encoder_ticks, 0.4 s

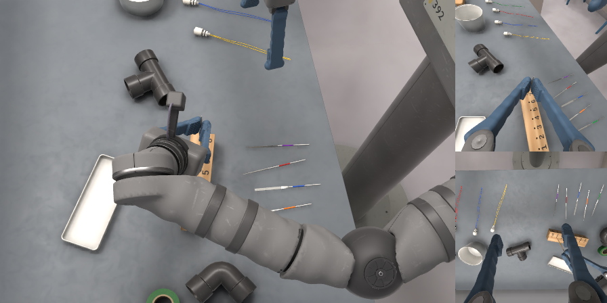R joints 94 37 -76 122 -124 128 -141, 400 -115 253, 0 0 -100, -2 100 0, 124. L joints 70 17 -62 62 -110 119 -125, 542 -3 153, -47 -57 -68, -77 64 0, 1. Camera 647 392 962, -16 -38 -91, -96 27 6
3115,2466,1188,3434,633,3509,449,124,2841,2241,1341,2757,792,3408,625,1

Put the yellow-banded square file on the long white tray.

3115,2466,1188,3434,632,3509,449,124,2920,2237,1284,2828,682,3373,719,0
